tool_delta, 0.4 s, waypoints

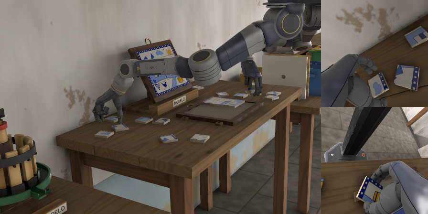R 402 457 1798, -3 99 13, 23 14 -96, 49, tips 15 14 124, 23 78 125, 6 78 125, -10 43 56, -22 42 51. L -219 464 1485, 0 100 0, 92 0 -40, 68, tips 15 -5 124, 24 -89 126, 7 -88 126, -10 -40 66, -21 -39 60. Base. Camera 522, -1 27 96, 100 5 0

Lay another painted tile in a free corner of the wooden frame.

R480539503488494434485t502525495i500487498m499489497r500500500l501500500 L476481514500499499500t500500500i500500500m500500500r500500500l500500500 B500500500
